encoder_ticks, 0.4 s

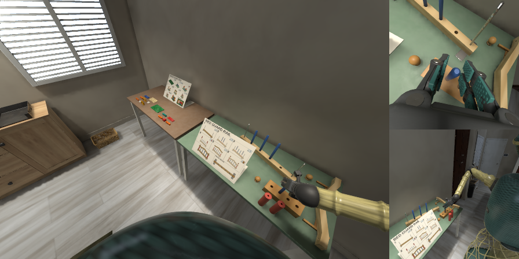R joints 105 66 39 132 -159 -60 -75, 618 -355 164, 62 -13 -77, -19 -98 1, 32. Torso joints 790. Base. Camera 128 27 884, 69 26 -68, 35 -94 0
3239,2800,2486,3544,239,1360,1191,32,790,0,0,2048

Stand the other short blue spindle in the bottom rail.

3229,2791,2488,3530,234,1370,1197,32,788,0,0,2048
